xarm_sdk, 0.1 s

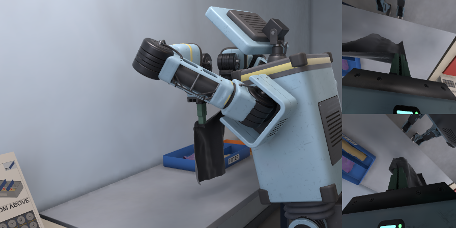R 268 -50 318, 0 -1 -100, -79 61 0, 2. L 270 150 318, -1 -2 -100, 1 100 -2, 3. Base. Camera -451 1272 534, 60 -78 -14, -79 -60 -5
right.set_servo_cartesian([268.1, -50.0, 317.5, -179.7, -0.2, -127.7])
right.set_gripper_position(15)
left.set_servo_cartesian([270.3, 150.4, 318.4, -179.1, -0.3, 179.5])
left.set_gripper_position(23)
base.move(0.0, 0.0, 0.0)

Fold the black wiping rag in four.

right.set_servo_cartesian([270.1, -50.1, 312.5, -179.7, 0.0, -127.9])
right.set_gripper_position(0)
left.set_servo_cartesian([270.3, 149.4, 314.4, -179.5, -0.4, 179.5])
left.set_gripper_position(45)
base.move(0.1, -0.1, 0.0)
